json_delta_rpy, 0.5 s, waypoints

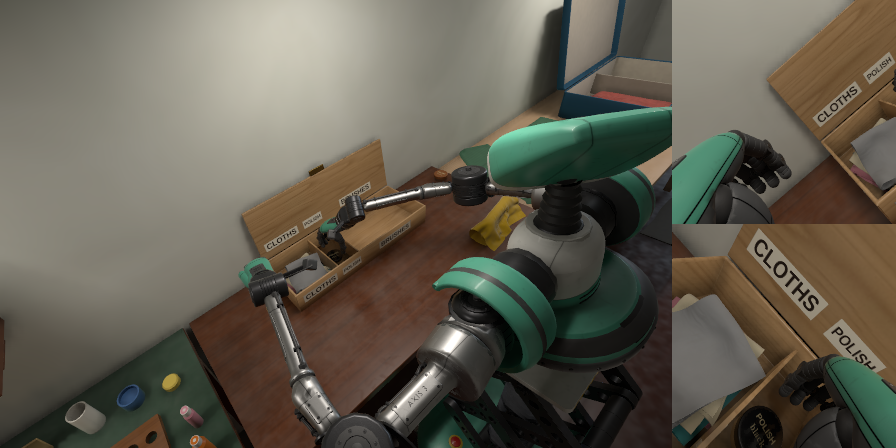R 629 132 871, 1 0 -100, 97 26 1, 65, tips 14 7 124, 21 87 125, 4 86 125, -12 88 122, -27 88 109. L 512 413 1028, 29 -5 -95, -94 16 -30, 49, tips 15 -14 124, 21 -79 125, 4 -79 125, -13 -79 121, -28 -82 109. Base. Camera -99 560 1692, 64 -40 -65, -63 -76 -15

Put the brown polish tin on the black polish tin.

{"right": {"position": {"x": -1.1, "y": -8.8, "z": 41.3}, "rotation": {"roll": -0.1, "pitch": 0.0, "yaw": 0.0}, "grip": 0.69, "thumb": {"thumb_x": 1.0, "thumb_y": -1.0, "thumb_z": 0.0}, "index": {"index_x": 0.0, "index_y": 1.0, "index_z": 0.0}, "middle": {"middle_x": 0.0, "middle_y": 1.6, "middle_z": 0.0}, "ring": {"ring_x": 0.0, "ring_y": 0.2, "ring_z": 0.0}, "little": {"little_x": -0.1, "little_y": 1.2, "little_z": 0.0}}, "left": {"position": {"x": 0.2, "y": -0.1, "z": 0.2}, "grip": 0.51, "thumb": {"thumb_x": 0.3, "thumb_y": -0.7, "thumb_z": 0.0}, "index": {"index_x": -0.1, "index_y": 0.3, "index_z": 0.0}, "middle": {"middle_x": 0.0, "middle_y": -0.1, "middle_z": 0.0}, "ring": {"ring_x": 0.1, "ring_y": 1.1, "ring_z": 0.1}, "little": {"little_x": 0.1, "little_y": -0.2, "little_z": 0.0}}, "base": {"forward": 0.1, "left": 0.8, "turn_left": 0.0}}
